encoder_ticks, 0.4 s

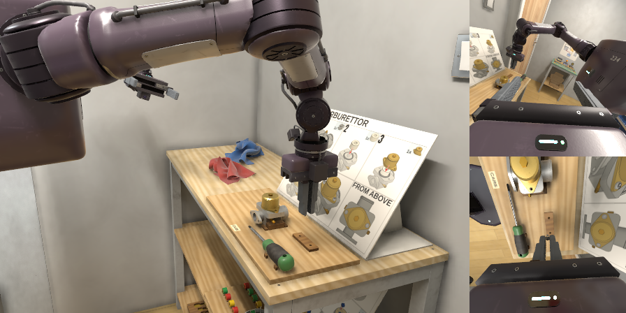R joints 106 44 -120 89 -71 12 -121, 529 -276 103, 0 0 -100, 96 -27 0, 8. L joints 13 68 -3 111 -63 63 -118, 390 176 327, -14 -99 -7, -94 11 33, 110. Torso joints 739. Base. Camera -20 -769 427, 56 78 -28, 81 -58 1
3255,2552,678,3055,1242,2182,668,8,2198,2826,2013,3316,1329,2766,705,110,739,0,0,2048

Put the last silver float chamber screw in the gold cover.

3251,2444,712,3063,1231,2195,783,0,2198,2826,2014,3316,1329,2765,706,110,739,0,0,2048
